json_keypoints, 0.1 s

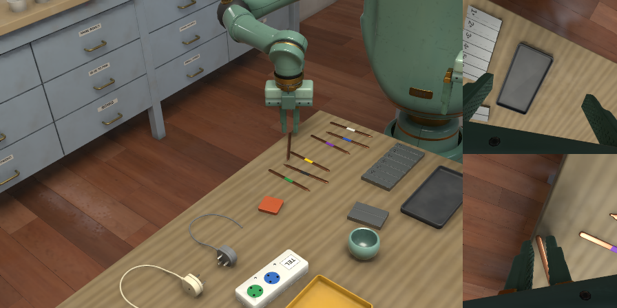R 424 -244 825, 0 2 -100, -39 92 1, 17. L 431 169 976, 0 0 -100, 0 100 0, 110. Camera 1465 270 1607, -67 -45 -59, -51 86 -7
{"right": {"points": [423.8, -246.1, 944.5, 431.4, -261.1, 824.3, 417.1, -227.4, 824.8]}, "left": {"points": [431.1, 168.5, 1096.5, 431.0, 233.6, 976.5, 431.0, 103.6, 976.5]}}

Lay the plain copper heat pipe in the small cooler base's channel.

{"right": {"points": [423.6, -244.7, 939.0, 432.0, -260.9, 819.0, 417.4, -227.4, 819.0]}, "left": {"points": [431.1, 168.6, 1096.5, 430.9, 233.6, 976.5, 431.0, 103.6, 976.5]}}
